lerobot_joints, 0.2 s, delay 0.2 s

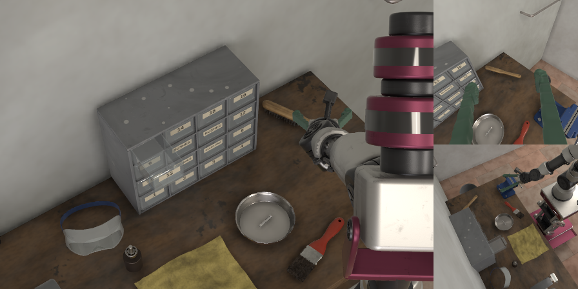R joints 83 -10 68 141 70 -15 127, 462 -183 455, 59 -54 -61, -60 -79 12, 96. Torso joints 322. Camera -264 580 1702, 51 -33 -80, -56 -83 -1
{"j1.pos": 83.0, "j2.pos": -10.3, "j3.pos": 67.7, "j4.pos": 141.3, "j5.pos": 70.1, "j6.pos": -15.5, "j7.pos": 126.6, "grip.pos": 100, "t1.pos": 322.2}

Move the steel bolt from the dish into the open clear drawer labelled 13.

{"j1.pos": 91.0, "j2.pos": 5.7, "j3.pos": 75.4, "j4.pos": 141.1, "j5.pos": 64.1, "j6.pos": -16.8, "j7.pos": 118.8, "grip.pos": 100, "t1.pos": 322.3}
